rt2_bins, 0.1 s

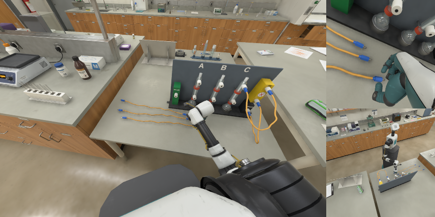R 393 -386 63, -16 17 -97, 67 -71 -23, 14, tips 17 26 106, 17 68 107, 6 43 74, -10 40 66, -22 40 60. Base. Head -19 49. Camera 75 -30 708, 61 -22 -77, -33 -94 1

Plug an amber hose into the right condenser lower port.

0 127 127 126 116 130 135 216 128 128 128 128 128 128 128 128 128 128 128 128 128 128 128 128 128 128 128 128
